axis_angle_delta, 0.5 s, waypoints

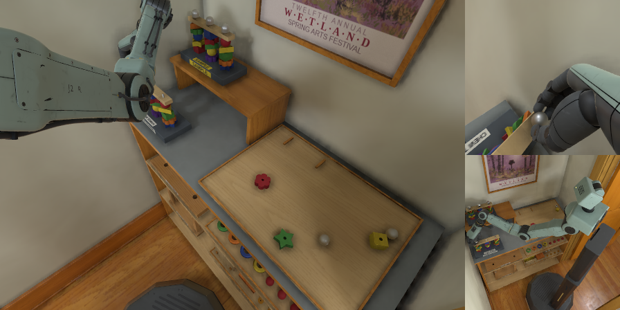R 673 347 176, 0 2 -100, 10 99 2, 18, tips 19 39 148, 31 76 149, 8 76 149, -13 49 75. Base. Camera 55 -283 678, 59 25 -76, 39 -92 0

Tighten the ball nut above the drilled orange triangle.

position: -0.1 0.1 0.0; rotation: 0.00 -0.01 -1.00 38.5; gripper: 0.3; thumb: 0.3 1.5 -0.5; index: -0.1 -0.9 -0.2; middle: 0.0 -0.6 -0.2; ring: 0.0 0.1 -0.5
base: 0.0 0.0 0.0
